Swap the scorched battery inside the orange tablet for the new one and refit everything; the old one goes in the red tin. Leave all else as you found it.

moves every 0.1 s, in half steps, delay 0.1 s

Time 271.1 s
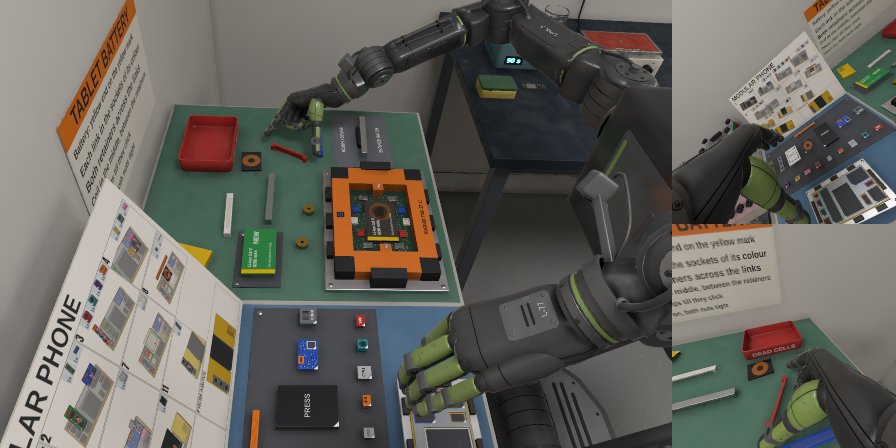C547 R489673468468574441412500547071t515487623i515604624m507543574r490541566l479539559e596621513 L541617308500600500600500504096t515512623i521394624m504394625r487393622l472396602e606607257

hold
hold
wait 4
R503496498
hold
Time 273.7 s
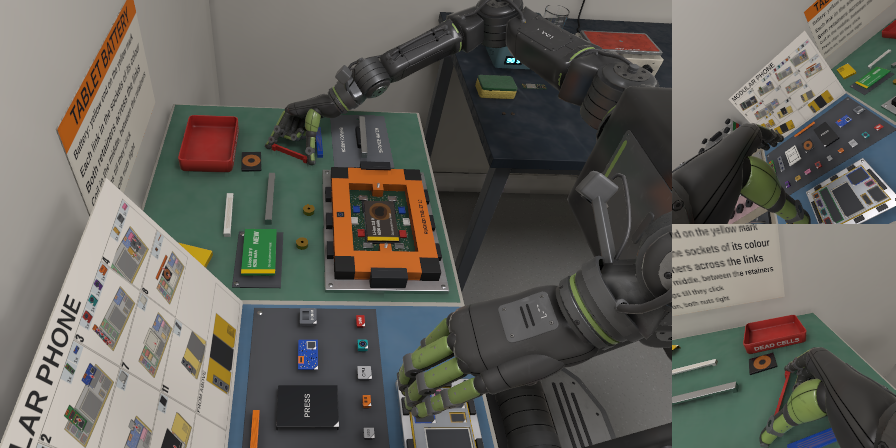C547 R489678466469574441411500546060t515495625i515596627m507543574r490541566l479539559e594622512 L541617308500600500600500504096t515512623i521394624m504394625r487393622l472396602e606607257

Rt499511502i500493501m500500497r500500497l500500497
Ri500492501m500500497
Ri500491501m500500497r500500497l501500497
Rt499509501i500491501m500500497r500500497l501501498
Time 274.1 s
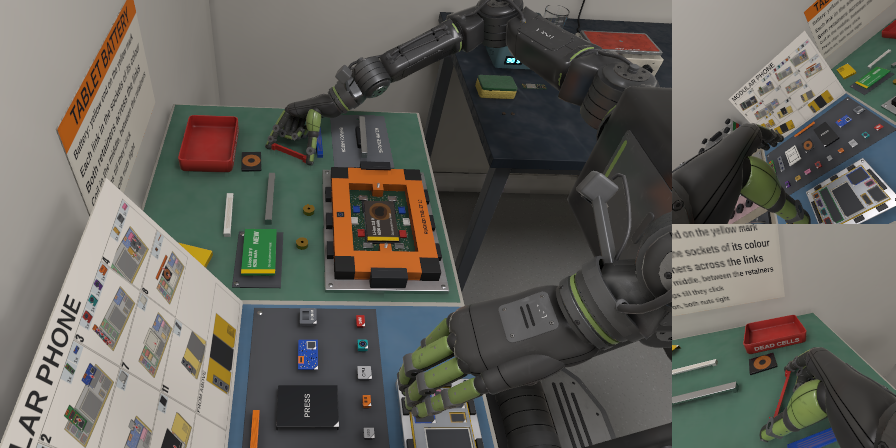C547 R489678466469574441411500546056t516498626i515594627m507543570r490540563l479539556e594622512 L541617308500600500600500504096t515512623i521394624m504394625r487393622l472396602e606607257

Rm500500497l501501498
Rt499510501i500491501m500500497r500500497l500500498
Rm500500497l500500498
R501498502
R501496502i500491501m500500497r500501498l500501498
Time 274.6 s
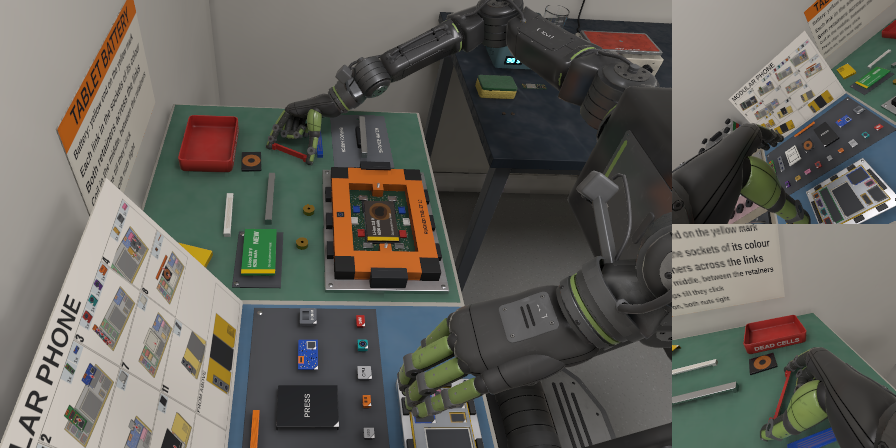C547 R489678466469574441411500546055t516498626i515593627m507543566r490540559l479540553e594622512 L541617308500600500600500504096t515512623i521394624m504394625r487393622l472396602e606607257

R501492502
R502488499504500499500
R499482496526500488500i500490501m500501499r499501499l500501499
R497480490549500475500
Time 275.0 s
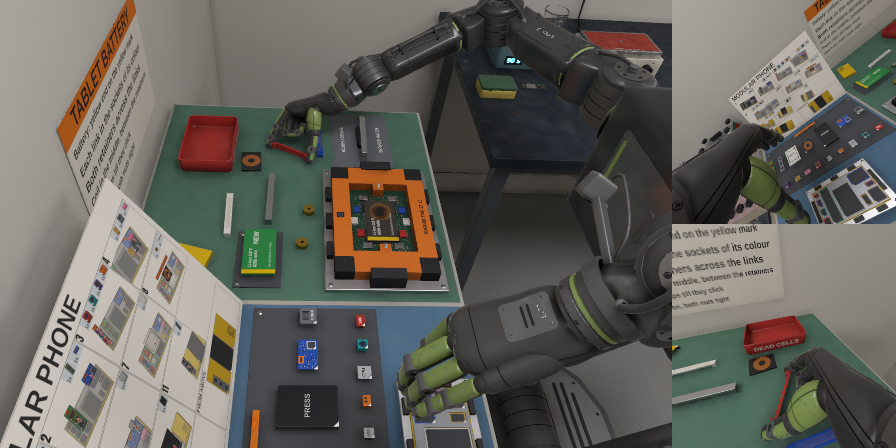C547 R489677466470577444411500546055t515498626i515593627m507543564r490541557l479541552e592621511 L541617308500600500600500504096t515512623i521394624m504394625r487393622l472396602e606607257

R496482485560500469500
R497486487561500468500t500510501r500501499e428460450
R497490490561500468500e424454438
R497494490561500468500
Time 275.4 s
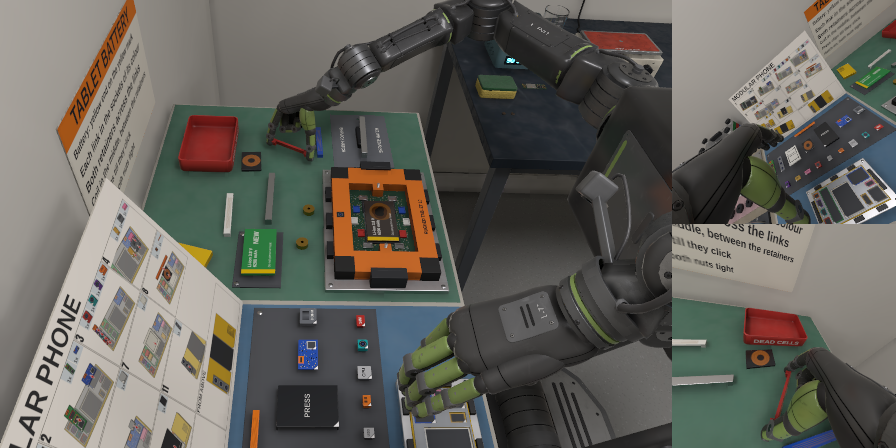C547 R488674466491598483411500546056t515498625i515593627m507544563r490542556l478542551e578612501 L541617308500600500600500504096t515512623i521394624m504394625r487393622l472396602e606606257

R497498490561500468500
R497500490561500468500
R497504490563500467500
R497508490561500468500
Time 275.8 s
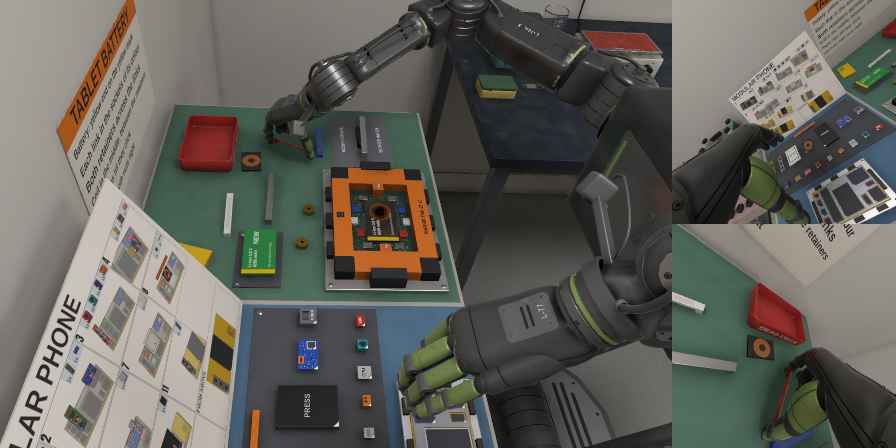C547 R488674465515595528411500546056t515498625i515593627m507544563r490543556l478542551e562608482 L541617308500600500600500504096t515512623i521394624m504394625r487393622l472396602e606606257

R497512490561500468500
R498510491558500470500e455524390
R501506494535498483500
R502500499512498496500
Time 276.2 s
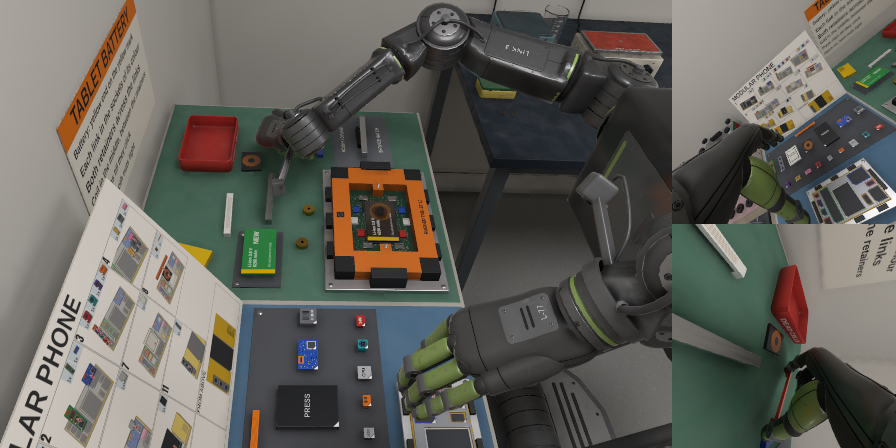C547 R488676464534568564411500547056t515498625i515593627m507544563r490543556l478542551e553612461 L541617308500600500600500504096t515512623i521394624m504394625r487393622l472396602e606607257

R504498505
hold
hold
R500500500
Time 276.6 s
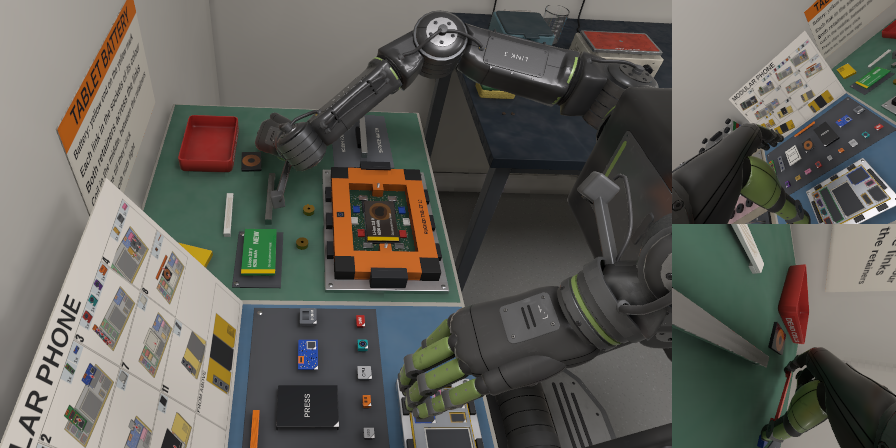C547 R488676465534567566411500546056t515498625i515593627m507544563r490543556l478542551e553612461 L541617308500600500600500504096t515512623i521394624m504394625r487393622l472396602e606607257

R500502500
R501504502
hold
R501502502
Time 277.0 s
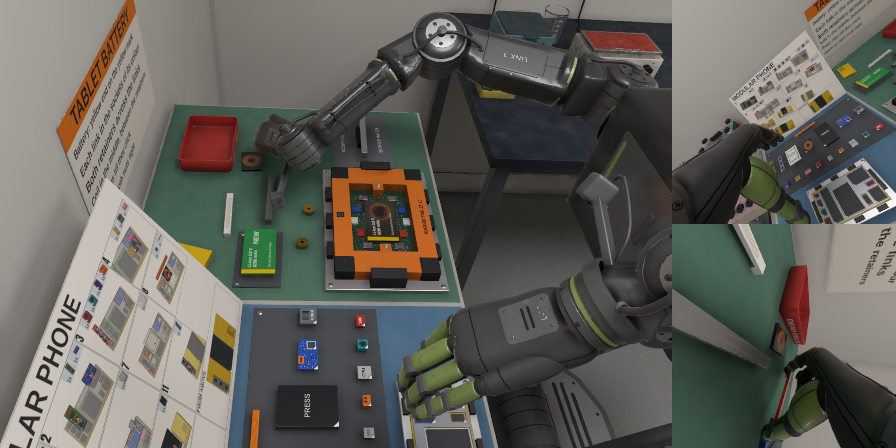C547 R488677464534567566411500546056t515498625i515593627m507544563r490543556l478542551e552613461 L541617308500600500600500504096t515512623i521394624m504394625r487393622l472396602e606607257

R503504500
hold
R502502503
R502502503
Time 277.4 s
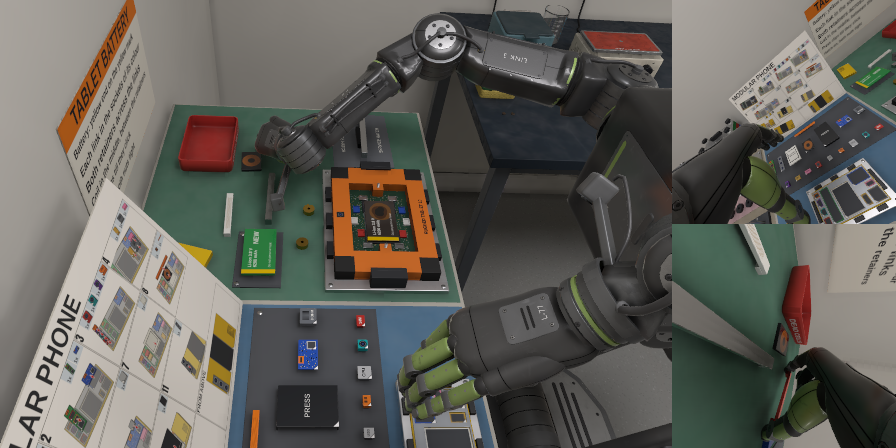C547 R488677464534567566411500546056t515498625i515593627m507544563r490543556l478542551e552613461 L541617308500600500600500504096t515512623i521394624m504394625r487393622l472396602e606607257

R501502502
R501502502
Rt501510501m500501500
R501498502
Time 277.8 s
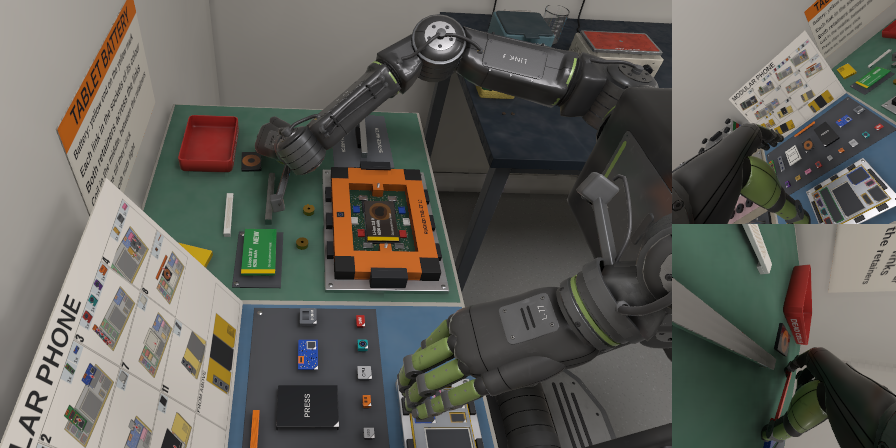C547 R488678464534567566411500546056t514498625i515593627m507545563r490543556l478542551e552614461 L541617308500600500600500504096t515512623i521394624m504394625r487393622l472396602e606607257

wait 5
Rt501507501i501493501
Rt500502500i500498500
Rt500499500i500501500
Rt500497500i500503500
Rt500495499i500505499m500500501r500500501
R504498502t500492498i500509498m500499505r500498503l500499501
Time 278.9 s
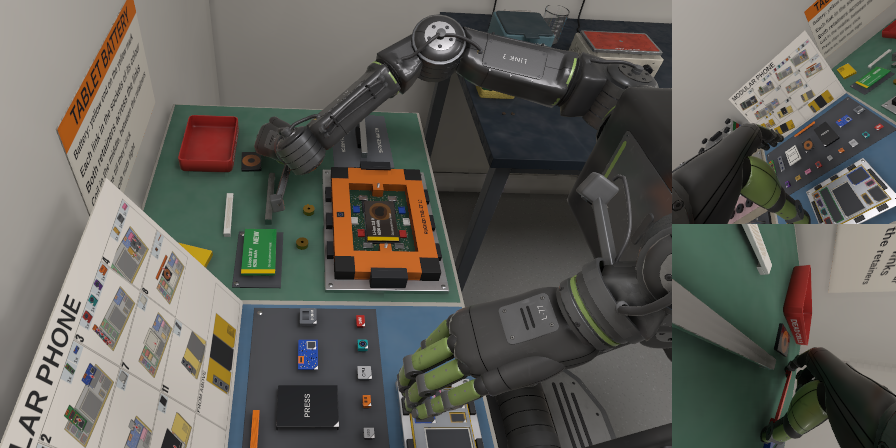C547 R488678464534567566411500546061t515495625i515596626m507545563r490543556l478542551e552614461 L541617308500600500600500504096t515512623i521394624m504394625r487393622l472396602e606607257

Rm500498507r500498506l501498505
Ri501506498m500498508r500499504l500498504
R501498502m500500506r500500503
Rr500500502l501498503
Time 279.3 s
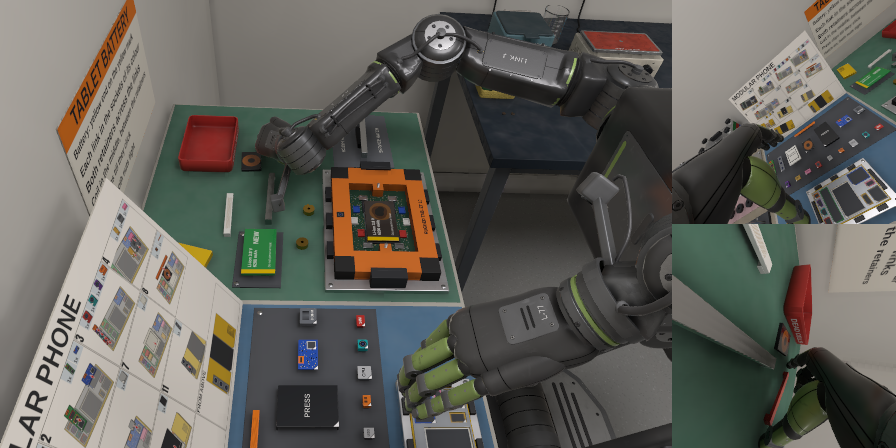C547 R488678464534567566411500546070t515488623i515604624m507543571r490541561l478540555e552614461 L541617308500600500600500504096t515512623i521394624m504394625r487393622l472396602e606607257

Ri500501500m500500502l501499503
Rr500500502
Rr500500502
Rr500500502l500500501
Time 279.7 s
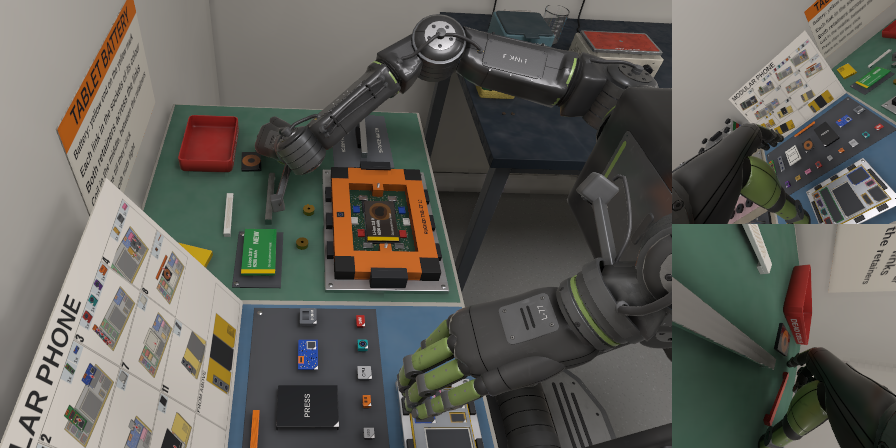C547 R488678464534567566411500546072t515488623i515606624m507543574r490541564l479538558e552614461 L541617308500600500600500504096t515512623i521394624m504394625r487393622l472396602e606607257

Rr500500502l500500501
hold
Rl500501501
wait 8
R501496502
hold
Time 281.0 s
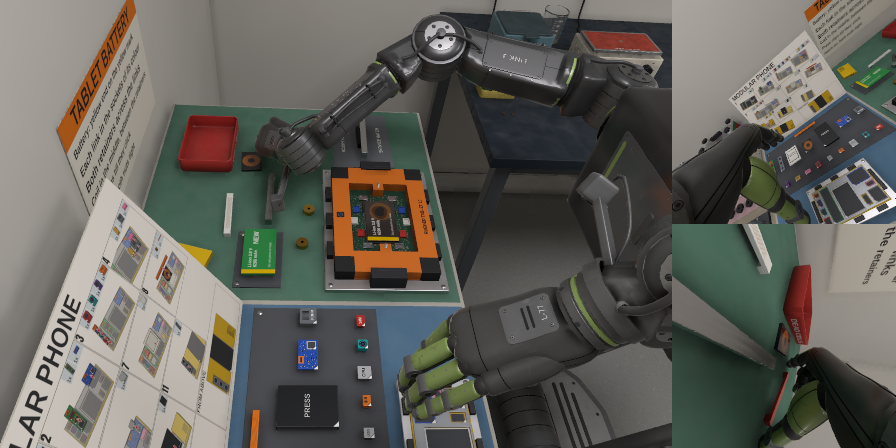C547 R488678464534567566411500546071t515488623i515605624m507543574r490541566l478539559e552614461 L541617308500600500600500504096t515512623i521394624m504394625r487393622l472396602e606607257

hold
R503496500
R503490500
R502484503
R504474502496500501500
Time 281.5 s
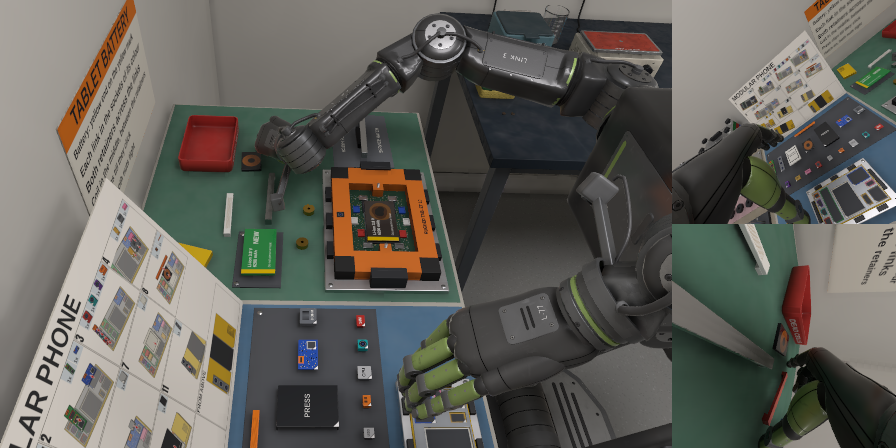C547 R488677464534567566411500546071t515488623i515605624m507543574r490541566l478539559e553613462 L541617308500600500600500504096t515512623i521394624m504394625r487393622l472396602e606607257

R507466502490498503500
R510466503473492511500
R514470502457488516500
R518470504449486519500
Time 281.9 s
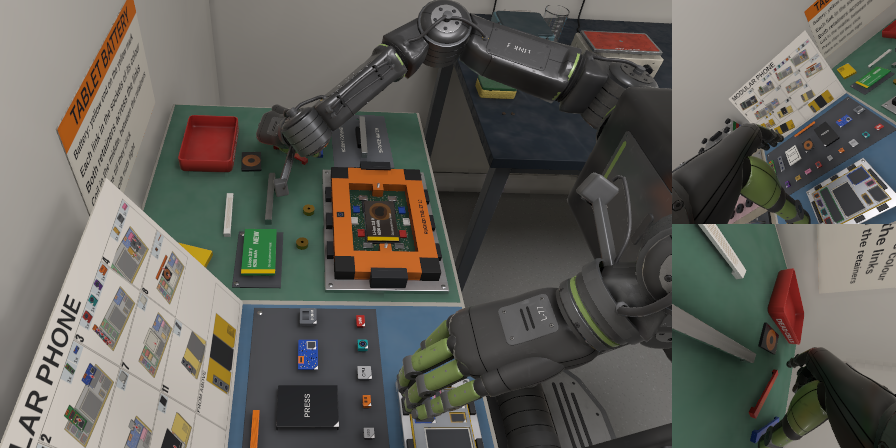C547 R489671464527578557409501542071t515488623i515605624m507543574r490541566l478539559e558606474 L541617308500600500600500504096t515512623i521394624m504394625r487393622l472396602e606607257

R520472502449484519500e558484594
R518472501448484518500e563492588
R516472501448484518500
R515476503451486518500
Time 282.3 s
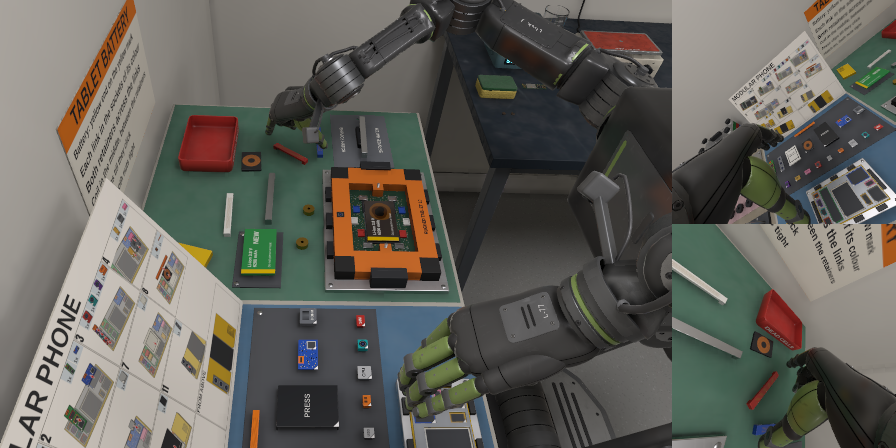C547 R492665463510597524405502530071t515488623i515605624m507543574r490541566l478539559e572605494 L541617308500600500600500504096t515512623i521394624m504394625r487393622l472396602e606607257

R515480503458488515500
R510488503476492508500
R503496500491498502500
hold
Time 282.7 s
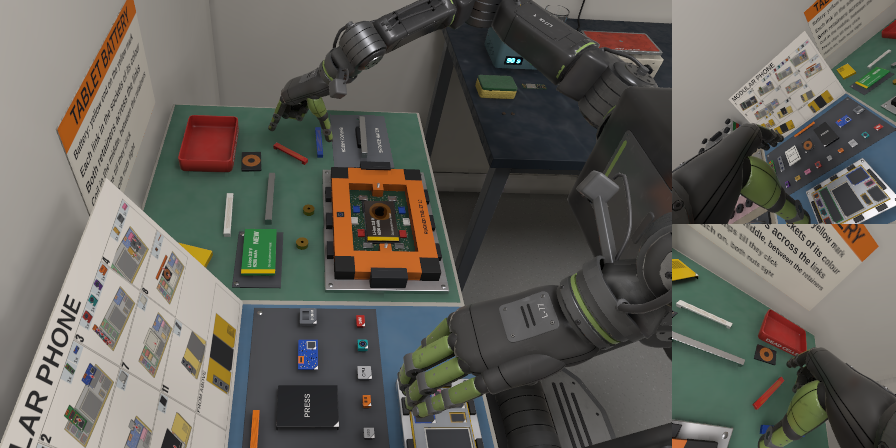C547 R494662462500600500402500522071t515488623i515605624m507543574r490541566l478539559e580608502 L541617308500600500600500504096t515512623i521394624m504394625r487393622l472396602e606607257

hold
hold
hold
hold
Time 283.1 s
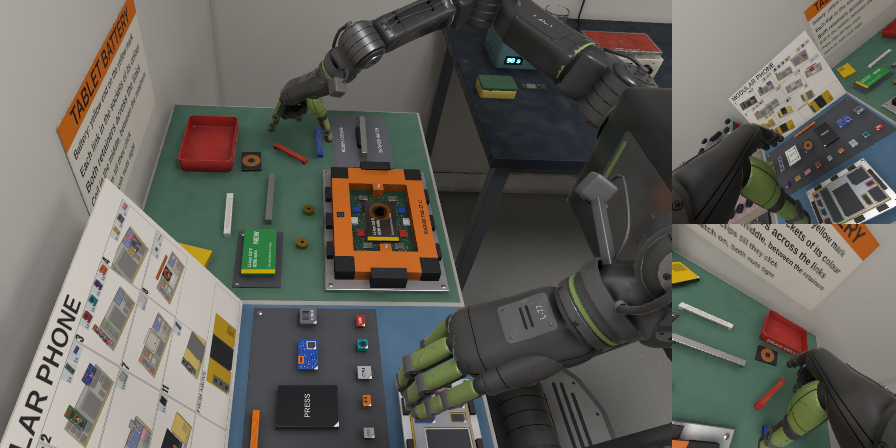C547 R494662462501600500403501522071t515488623i515605624m507543574r490541566l478539559e580608502 L541617308500600500600500504096t515512623i521394624m504394625r487393622l472396602e606607257

hold
hold
R501498502
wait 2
R504498499t501502501i500499501
R514498489497498502500t501517502i500489502
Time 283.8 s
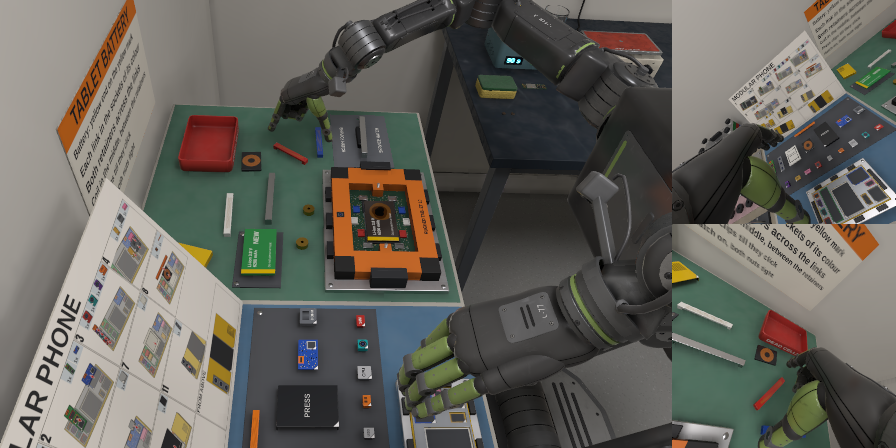C547 R494662462501600500403501522071t515488623i515605624m507543574r490541566l478539559e580608502 L541617308500600500600500504096t515512623i521394624m504394625r487393622l472396602e606607257

R524496476491496502500
R534496466488494501500t500513500i500485500
R541498458487492503500t499508499i499489500
R543498454486492501500t500510500i500490500
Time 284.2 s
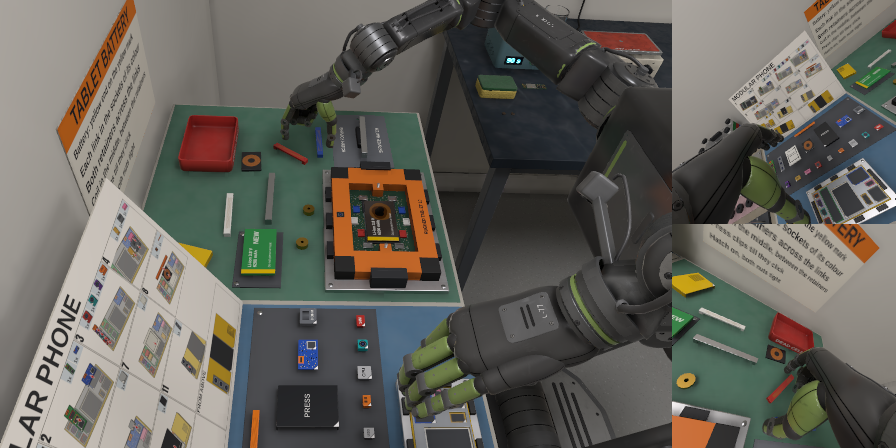C547 R501662455499600492402500518045t515506624i515588625m507543574r490541566l478539559e584609505 L541617308500600500600500504096t515512623i521394624m504394625r487393622l472396602e606607257

R543498454486492501500t500507500i500488500e516500511
R543500454486492501500t500505500
R544498453483492501500t500503500i500496500
R546498454483492501500i500498500
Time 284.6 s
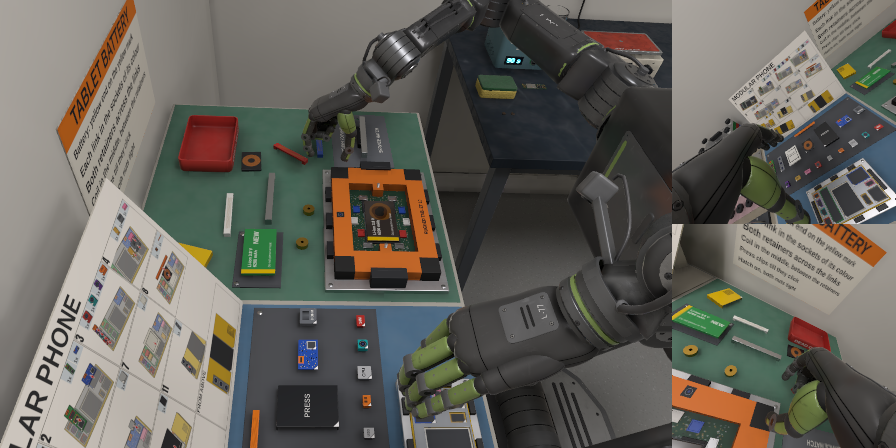C547 R510662444499598481401501512032t515514625i515577625m507543574r490541566l478539559e587610508 L541617308500600500600500504096t515512623i521394624m504394625r487393622l472396602e606607257

R544498456486492501500t500503500
R543500454486492501500i500496500
R543498454484492502500t501514498i501485498m500500498r500500498l501500498
R543498454484492502500t500501500i500501500m499500500r500499500l501500500
